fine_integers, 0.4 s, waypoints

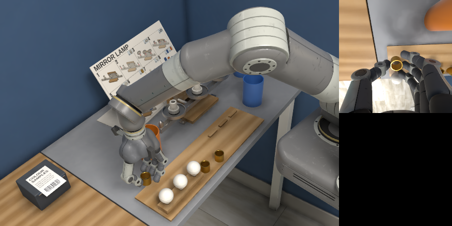R 440 396 102, 1 -3 -100, 7 -100 3, 28, tips 0 -24 175, 30 21 177, 0 27 179, -30 19 177. Base. Camera -240 796 948, 62 -48 -62, -66 -74 -9
44038,39615,10203,31125,1042,163,2774,0,-2432,17539,3034,2106,17744,0,2672,17857,-3034,1904,17740,0,0,0

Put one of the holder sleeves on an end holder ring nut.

51993,27317,15450,31095,1050,111,1296,0,-1997,17395,3034,2093,17749,0,1889,17637,-3034,1935,17750,-9,0,-1
